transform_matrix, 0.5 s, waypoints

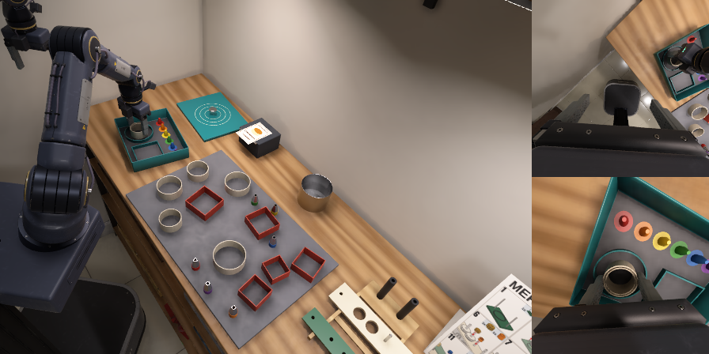R 561 -173 896, 0 -1 -100, -42 -91 1, 59. L 473 58 1154, 0 0 -100, 0 -100 0, 110. Base. Camera -414 -662 1791, 68 -1 -73, 11 -99 12
right matrix: 0.906 -0.422 -0.001 0.561 -0.422 -0.906 -0.008 -0.173 0.003 0.008 -1.000 0.896; gripper: 0.059
left matrix: 1.000 0.000 -0.002 0.473 0.000 -1.000 0.001 0.058 -0.002 -0.001 -1.000 1.154; gripper: 0.110
base: 0.000 0.000 0.000

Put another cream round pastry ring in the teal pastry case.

right matrix: 0.907 -0.422 0.000 0.560 -0.422 -0.907 -0.008 -0.173 0.004 0.008 -1.000 0.894; gripper: 0.081
left matrix: 1.000 0.000 -0.001 0.472 0.000 -1.000 0.001 0.058 -0.001 -0.001 -1.000 1.154
base: 0.000 0.000 0.001
